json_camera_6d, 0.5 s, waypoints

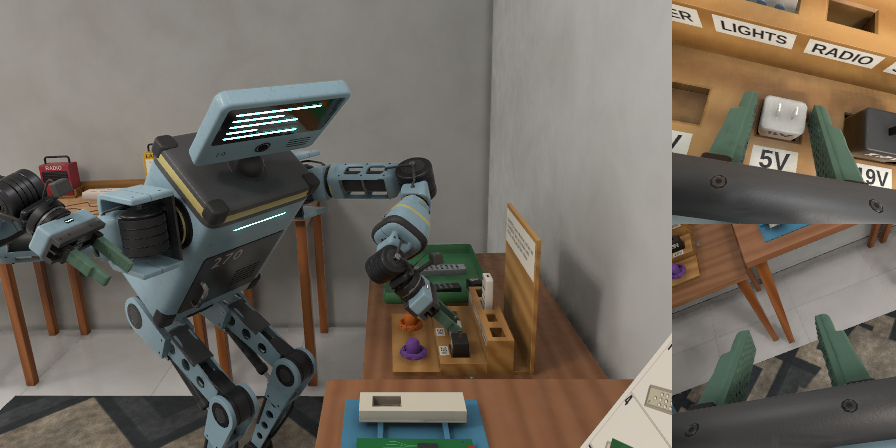R -366 77 933, 80 60 -5, -27 29 -92, 50. L 265 224 1269, 75 65 13, -9 29 -95, 42. Base. Camera 643, -5 -96 -29
{"right": {"position": [-0.366, 0.077, 0.933], "rotation": [0.537, -0.749, -0.389, -0.269, 0.286, -0.920], "gripper": 0.050}, "left": {"position": [0.265, 0.224, 1.269], "rotation": [0.656, -0.704, -0.272, -0.086, 0.289, -0.953], "gripper": 0.042}, "base": [0.000, 0.000, 0.000]}

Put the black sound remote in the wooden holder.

{"right": {"position": [-0.366, 0.077, 0.933], "rotation": [0.537, -0.749, -0.389, -0.269, 0.285, -0.920], "gripper": 0.050}, "left": {"position": [0.240, 0.195, 1.269], "rotation": [0.666, -0.718, -0.203, -0.038, 0.240, -0.970], "gripper": 0.058}, "base": [0.000, 0.000, 0.000]}
